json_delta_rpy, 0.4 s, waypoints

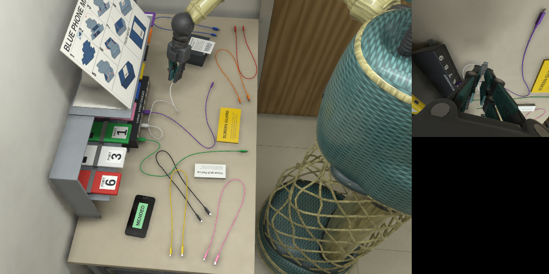R 777 -19 136, 3 31 -95, -100 7 -1, 11. Base. Camera 181 882 1396, 24 -47 -85, -89 -45 0

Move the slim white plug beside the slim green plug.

{"arm": {"position": {"x": -100.7, "y": 108.4, "z": -0.3}, "rotation": {"roll": 0.2, "pitch": 0.6, "yaw": -27.6}, "grip": 0.00}, "base": {"forward": 0.2, "left": 0.0, "turn_left": 0.0}}
